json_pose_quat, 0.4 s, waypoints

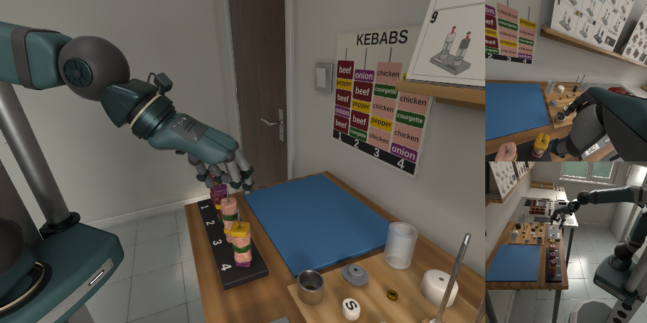R 462 200 205, 1 34 -94, 100 -3 0, 34, tips 15 13 125, 15 81 125, 6 43 74. Base. Camera 654 -104 406, -42 81 -41, 90 43 -9
{"arm": {"position": [0.462, 0.200, 0.205], "rotation": [0.118, -0.705, -0.688, -0.123], "gripper": 0.034, "thumb": [0.015, 0.013, 0.125], "index": [0.015, 0.081, 0.125], "middle": [0.006, 0.043, 0.074]}, "base": [0.000, 0.000, 0.000]}

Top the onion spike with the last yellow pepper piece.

{"arm": {"position": [0.462, 0.179, 0.239], "rotation": [0.116, -0.721, -0.672, -0.122], "middle": [0.006, 0.043, 0.073]}, "base": [0.000, 0.000, 0.001]}
